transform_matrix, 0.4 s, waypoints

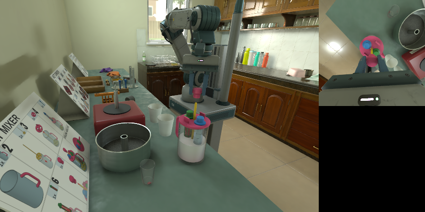R 394 431 278, 1 0 -100, 77 -64 1, 32. Base. Camera 769 861 447, -43 -82 -38, -89 46 1
matrix: 0.637 0.771 0.006 0.394 0.771 -0.637 -0.003 0.431 0.001 0.006 -1.000 0.278; gripper: 0.032
base: 0.000 0.000 0.000

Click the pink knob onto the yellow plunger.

matrix: 0.634 0.773 0.001 0.394 0.773 -0.634 -0.005 0.431 -0.003 0.004 -1.000 0.278; gripper: 0.022
